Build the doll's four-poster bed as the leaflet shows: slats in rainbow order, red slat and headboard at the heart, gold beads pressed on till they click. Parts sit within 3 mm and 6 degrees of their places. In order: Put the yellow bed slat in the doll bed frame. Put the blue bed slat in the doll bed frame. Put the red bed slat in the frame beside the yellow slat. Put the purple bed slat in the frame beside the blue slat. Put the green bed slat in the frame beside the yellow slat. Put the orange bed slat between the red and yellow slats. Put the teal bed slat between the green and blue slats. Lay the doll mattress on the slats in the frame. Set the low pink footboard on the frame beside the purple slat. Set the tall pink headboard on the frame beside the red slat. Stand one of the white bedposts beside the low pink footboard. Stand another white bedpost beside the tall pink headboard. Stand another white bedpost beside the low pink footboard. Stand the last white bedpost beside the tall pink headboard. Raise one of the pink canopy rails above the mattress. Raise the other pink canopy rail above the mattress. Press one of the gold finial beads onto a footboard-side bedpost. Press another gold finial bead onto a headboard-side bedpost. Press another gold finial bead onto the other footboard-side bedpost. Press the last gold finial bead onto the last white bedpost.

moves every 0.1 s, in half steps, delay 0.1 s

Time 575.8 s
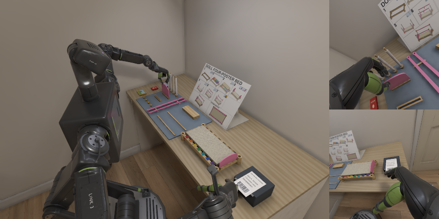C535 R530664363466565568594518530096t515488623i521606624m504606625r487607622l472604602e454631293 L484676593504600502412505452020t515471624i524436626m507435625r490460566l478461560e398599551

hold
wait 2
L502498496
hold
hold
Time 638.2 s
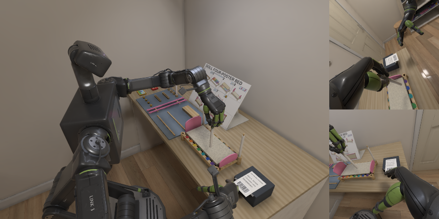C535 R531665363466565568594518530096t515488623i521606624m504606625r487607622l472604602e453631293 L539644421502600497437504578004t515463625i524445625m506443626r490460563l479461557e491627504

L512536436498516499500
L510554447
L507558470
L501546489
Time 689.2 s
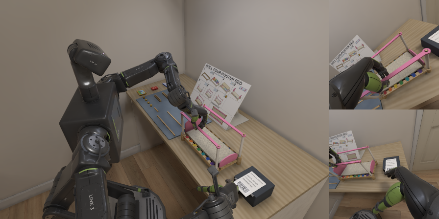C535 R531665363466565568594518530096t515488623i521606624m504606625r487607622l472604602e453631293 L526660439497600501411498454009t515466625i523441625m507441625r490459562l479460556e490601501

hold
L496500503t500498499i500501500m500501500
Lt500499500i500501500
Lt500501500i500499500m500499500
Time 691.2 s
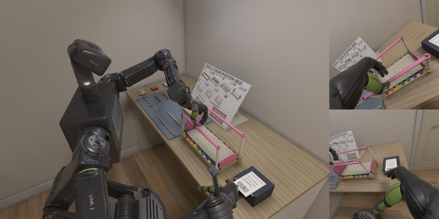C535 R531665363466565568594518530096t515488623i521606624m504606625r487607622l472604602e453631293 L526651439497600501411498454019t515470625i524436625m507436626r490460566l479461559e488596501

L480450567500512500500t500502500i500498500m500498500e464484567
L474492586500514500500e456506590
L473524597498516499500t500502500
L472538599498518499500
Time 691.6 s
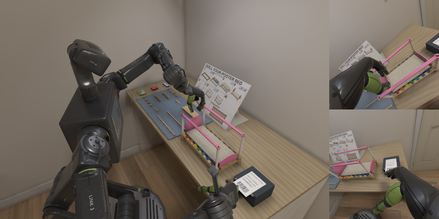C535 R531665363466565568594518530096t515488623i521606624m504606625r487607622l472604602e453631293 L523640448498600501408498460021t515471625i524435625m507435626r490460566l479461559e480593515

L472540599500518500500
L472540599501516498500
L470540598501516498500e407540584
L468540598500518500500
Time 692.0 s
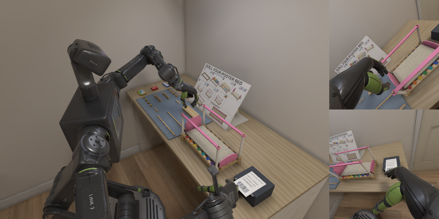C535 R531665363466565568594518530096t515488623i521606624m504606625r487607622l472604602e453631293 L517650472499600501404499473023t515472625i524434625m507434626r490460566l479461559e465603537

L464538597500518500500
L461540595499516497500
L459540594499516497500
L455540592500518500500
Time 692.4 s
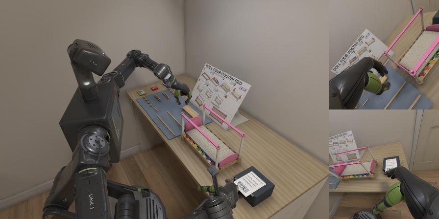C535 R531665363466565568594518530096t515488623i521606624m504606625r487607622l472604602e453631293 L510659493500600500401500487023t515472625i524434625m507434626r490460566l479461559e440613552

L450540589500518500500
L445540586501516498500
L443540585501518498500
L440540583500518500500e383524481
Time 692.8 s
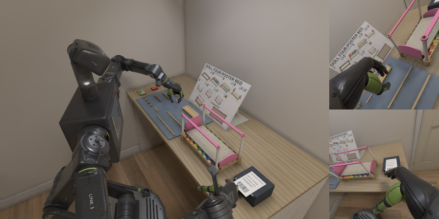C535 R531665363466565568594518530096t515488623i521606624m504606625r487607622l472604602e454631293 L499668513501600500400501500023t515472625i524434625m507434626r490460566l479461559e411621556

L436542581500518500500e392522474
L434540576499518497500e406516468
L433540575500516500500e416514466
L431540574500516500500
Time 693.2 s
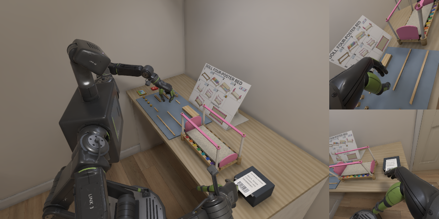C535 R530664363466565568594518530096t515488623i521606624m504606625r487607622l472604602e454631293 L486677531503600499401503513023t515473625i524434625m507434626r490460566l479461559e388626551

L429540573501518498500
L429542573502518501500
L430540571500518500500e466524475
L434536569500518500500e471528478
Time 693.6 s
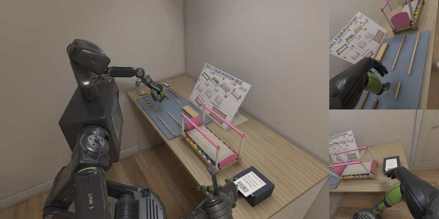C535 R530664363466565568594518530096t515488623i521606624m504606625r487607622l472604602e454630293 L472685545504600499403504524023t515473625i524434625m507434626r490460566l479461559e374628544

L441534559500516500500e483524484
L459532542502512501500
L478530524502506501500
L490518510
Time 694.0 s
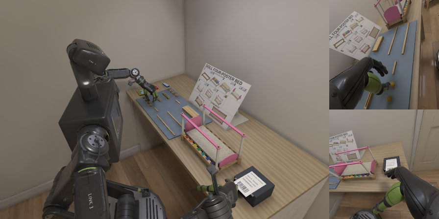C535 R530664363466565568594517530096t515488623i521606624m504606625r487607622l472604602e454630293 L458694560505600498407505536023t515473625i524434625m507434626r490460566l479461559e370633540

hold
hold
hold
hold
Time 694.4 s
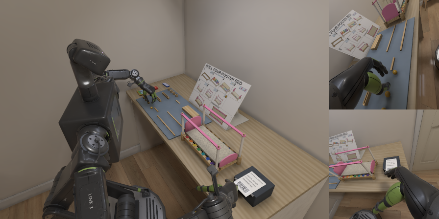C535 R530664363466565568594518530096t515488623i521606624m504606625r487607622l472604602e454630293 L457697561504600498407505537023t515473625i524434625m507434626r490460566l479461559e370634540

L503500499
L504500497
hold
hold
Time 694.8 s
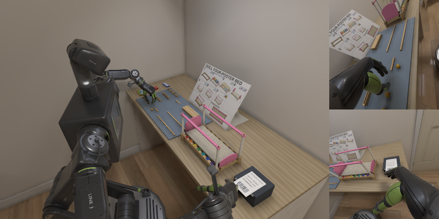C535 R530664363466565568594518530096t515488623i521606624m504606625r487607622l472604602e454630293 L457697561504600498407504537023t515473625i524434625m507434626r490460566l479461559e370634540

hold
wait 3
L505498482
L508500464
L509500450
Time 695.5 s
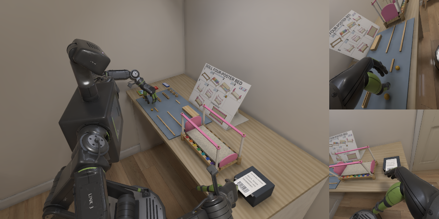C535 R530664363466565568594518530096t515488623i521606624m504606625r487607622l472604602e454631293 L458697558504600498407504537023t515473625i524434625m507434626r490460566l479461559e370634540

L509500446498502499500
L508500452
L505500464
L504498480
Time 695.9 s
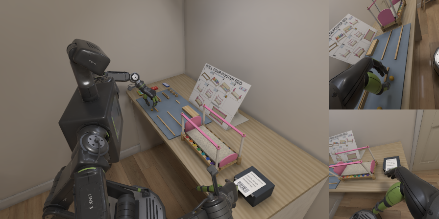C535 R530664363466565568594518530096t515488623i521606624m504606625r487607622l472604602e454631293 L459697547504600498407505537023t515473625i524434625m507434626r490460566l479461559e368632539

hold
hold
hold
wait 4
L503512499e500508500
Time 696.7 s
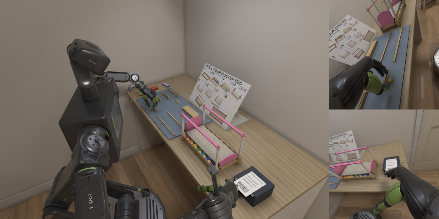C535 R530664363466565568594518530096t515488623i521606624m504606625r487607622l472604602e454630293 L459697546504600497407505537023t515473625i524434625m507434626r490460566l479461559e368631539

L503524499502498501500e504508502
L503522499e504506502
L501514498
L500512500
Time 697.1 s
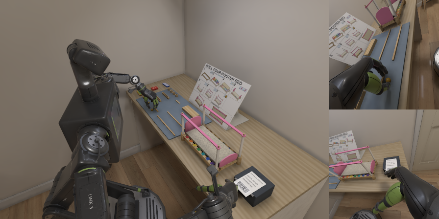C535 R530664363466565568594518530096t515488623i521606624m504606625r487607622l472604602e454631293 L460701546504600498407504537023t515473625i524434625m507434626r490460566l479461559e368633539

L500512500
hold
hold
Lt500494500i500505500m500505500
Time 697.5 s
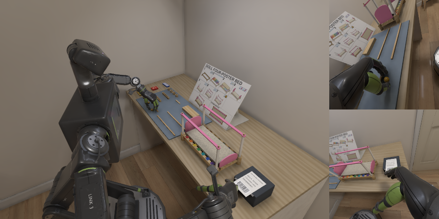C535 R530664363466565568594518530096t515488623i521606624m504606625r487607622l472604602e454631293 L460703546504600498407504537023t515473625i524434625m507434625r490460566l479461559e369633539

hold
Lt500494500i500506500m500505500
Lt500494500i500506500m500505500
Lt500495500i500506500m500505500
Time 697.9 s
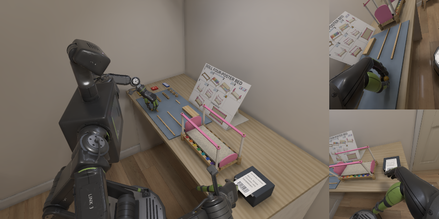C535 R530664363466565568594518530096t515488623i521606624m504606625r487607622l472604602e454631293 L460703546504600498407504537012t515467625i524440626m507439626r490460566l479461559e369633539

Lt500499500i500506500m500501500
Lt500500499i500506499
Lt500494498i500502499m499504498
Lr500500498l500500499
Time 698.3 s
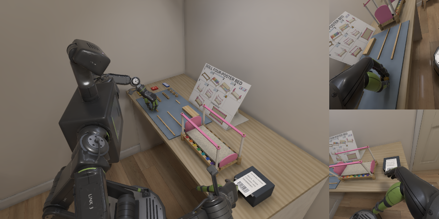C535 R530664363466565568594518530096t515488623i521606624m504606625r487607622l472604602e454631293 L460703546504600498407504537009t515467625i524445626m507440626r490460566l479461559e369633539

Ll500500498
Lt501494499m500503499r500499498
hold
hold
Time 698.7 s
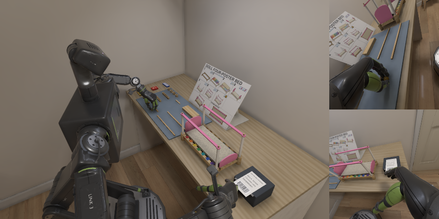C535 R530664363466565568594518530096t515488623i521606624m504606625r487607622l472604602e454631293 L460703546504600498407504537007t515465625i524444625m506441626r490460564l479460558e369633539

L502476501
L503450499
L509428491
L519420481
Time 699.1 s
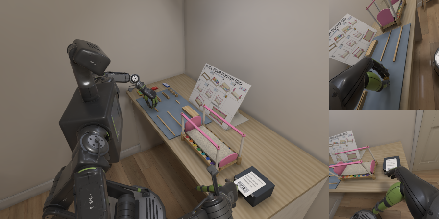C535 R530664363466565568594518530096t515488623i521606624m504606625r487607622l472604602e454631293 L460696546504600498407504536007t515465625i524444625m506441626r490459564l479460557e368632539

L543436457500506500500
L563458436500512500500e547492534
L574470426500512500500e560494541
L575474424500510500500
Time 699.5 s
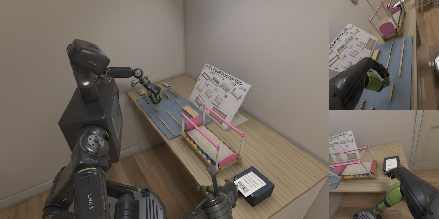C535 R530664363466565568594518530096t515488623i521606624m504606625r487607622l472604602e453631293 L468684537504600498409504541007t515465625i524444625m506441626r490459564l479460557e372628542

L573476423500510500500
L573476423498512499500
L574476422498512499500
L573474423501510498500
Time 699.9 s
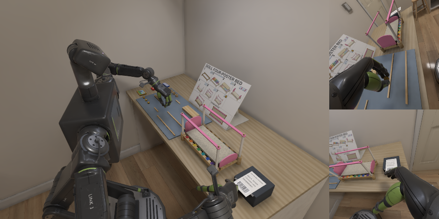C535 R530664363466565568594518530096t515488623i521606624m504606625r487607622l472604602e454631293 L484679520503600498413504548007t515465625i524444625m506441626r490459564l479460557e391625552

L573474423501510498500
L573474423500512500500
L572476425500512500500
L572476425501510498500e611476491
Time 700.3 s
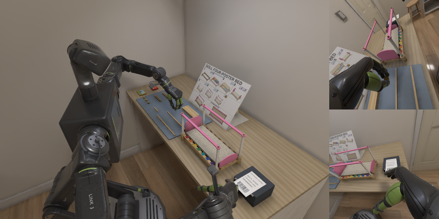C535 R531664363466565568594518530096t515488623i521606624m504606625r487607622l472604602e454631293 L502673501502600498418503557007t515465625i524444625m506441626r490459564l479460557e415621556

L570474424499510497500e612474481
L569474426499510497500e608476472
L570476424500510500500t499495499r500500499l500500499e605476465
L570474424500510500500e600478458
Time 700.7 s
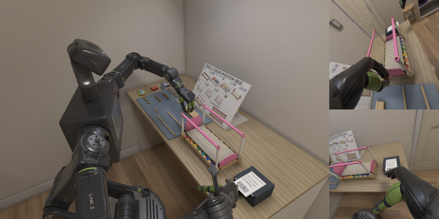C535 R531665363466565568594518530096t515488623i521606624m504606625r487607622l472604602e454630293 L518668484502600498422503563007t515465625i524444625m506441626r490459564l479460557e440616552

L570474424500512500500e594480451
L569474426499512497500e589482443
L569474426499510497500
L569474426501510498500
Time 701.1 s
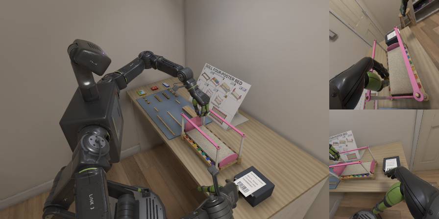C535 R531665363466565568594518530096t515488623i521606624m504606625r487607622l472604602e453631293 L532664469502600498428503569007t515465625i524444625m506441626r490459563l479460557e462611541

L567476425501510498500
L567474425498510499500
L568474428500510500500
L569474426501512498500e560494405
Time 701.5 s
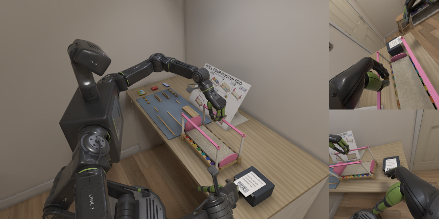C535 R531665363466565568594518530096t515488623i521606624m504606625r487607622l472604602e453630293 L550658450501600498434502575007t515465625i524444625m506441626r490459563l479460557e479610525

L569476426501512498500
L570474429501510498500
L562476435499508497500
L555478443499508497500
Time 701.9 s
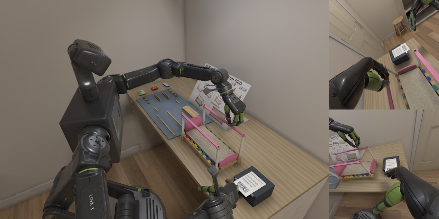C535 R531665363466565568594518530096t515488623i521606624m504606625r487607622l472604602e453631293 L566653433501600498441502581007t515465625i524444625m506441626r490459563l479460557e491610501

L544488456501506498500
L529504468501504498500
L517506482
hold
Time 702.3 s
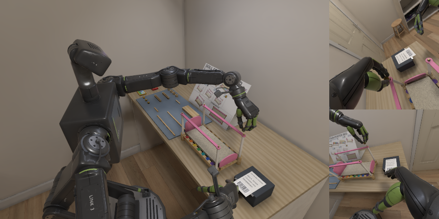C535 R531665363466565568594518530096t515488623i521606624m504606625r487607622l472604602e453631293 L575652424501600498445502583007t515465625i524444625m506441626r490459563l479460557e495612479

L498498504
hold
hold
hold
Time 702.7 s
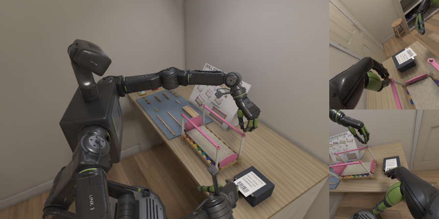C535 R531665363466565568594518530096t515488623i521606624m504606625r487607622l472604602e453631293 L575652424502600498445502583007t515465625i524444625m506441626r490459563l479460557e495612476

hold
L494496503
hold
hold
L495498502
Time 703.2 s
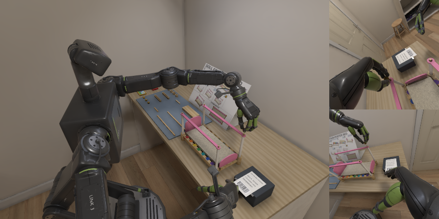C535 R531665363466565568594518530096t515488623i521606624m504606625r487607622l472604602e453631293 L575652424502600498444502583007t515465625i524444625m506441626r490459563l479460557e495612477

hold
hold
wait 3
L496498500497502501500
L496500498
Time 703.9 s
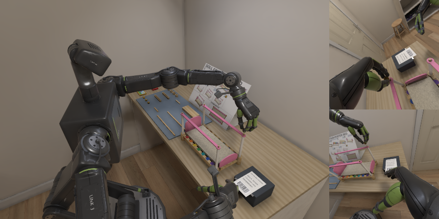C535 R531665363466565568594518530096t515488623i521606624m504606625r487607622l472604602e453631293 L575652424502600498445502583007t515465625i524444625m506441626r490459563l479460557e495612478

L496504500
L496506500
hold
L496500503
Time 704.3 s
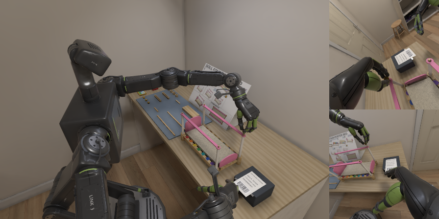C535 R531665363466565568594518530096t515488623i521606624m504606625r487607622l472604602e453631293 L575653423501600497445503584007t515465625i524444625m506441626r490459563l479460557e496613477

hold
hold
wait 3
L496500503498500499500
L496502503
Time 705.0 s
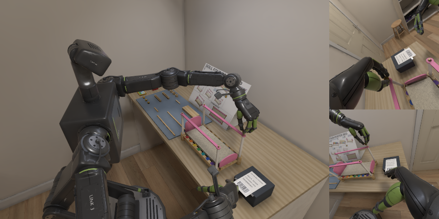C535 R531665363466565568594518530096t515488623i521606624m504606625r487607622l472604602e453631293 L575653423501600497445503584007t515465625i524444625m506441626r490459563l479460557e496613478

L496506503
L497506501
L497506501
L496504503
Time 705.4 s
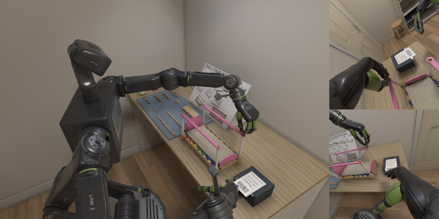C535 R531665363466565568594518530096t515488623i521606624m504606625r487607622l472604602e453631293 L575655423501600496445504584007t515465625i524444625m506441626r490459563l479460557e496614478

L496502503
hold
hold
hold
L496502503t500491497i499503499m500505498
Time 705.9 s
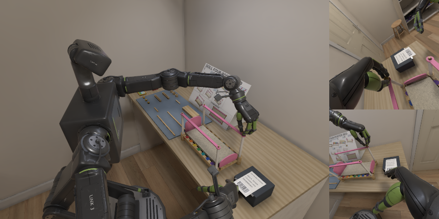C535 R531665363466565568594518530096t515488623i521606624m504606625r487607622l472604602e453631293 L575656423501600496445504584007t515465625i524444625m506441626r490459563l479460557e496615479

L496506503t501486495i498505498m500508497r500499498l500499498
L496508503t501483494i498507498m500509496r500500497
L495510504t500486495i499505498l501499498
L495514504t500493498i500502499m500507497r500500497l500499498
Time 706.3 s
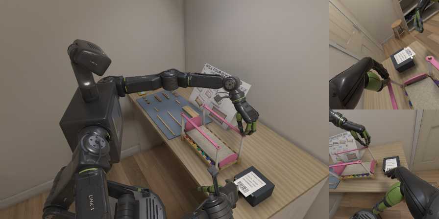C535 R531665363466565568594518530096t515488623i521606624m504606625r487607622l472604602e453631293 L575657423502600496445504584004t515462624i523446625m507440626r490459561l478460555e496615479

L495518504r499499499l500500499
L495520504
L497524505
L497522505
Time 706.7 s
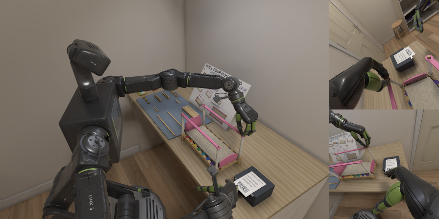C535 R530665363466565568594518530096t515488623i521606624m504606625r487607622l472604602e454631293 L574657423502600496445505583005t515464625i524446625m507440626r490459559l478459554e496616480

Lm499505498r500500501l501500501
L498514504
L499508502
L500500500
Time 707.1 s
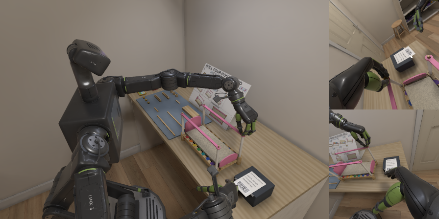C535 R531665363466565568594518530096t515488623i521606624m504606625r487607622l472604602e454631293 L574657424502600496445505583005t515463625i524446625m506440625r490459560l479459554e496616480

L498494499
L497488501
L496484503m500507498
hold
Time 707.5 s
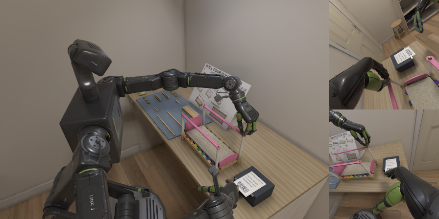C535 R531665363466565568594518530096t515488623i521606624m504606625r487607622l472604602e453631293 L575656423501600497445504584004t515462624i524446624m506440626r490459560l479459555e496615479

hold
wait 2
Lt500491497i499502500m499507497r500500499l500500499
Lt500490496i499503499m499508496
Lt500488496m499509496r500499498l500500498
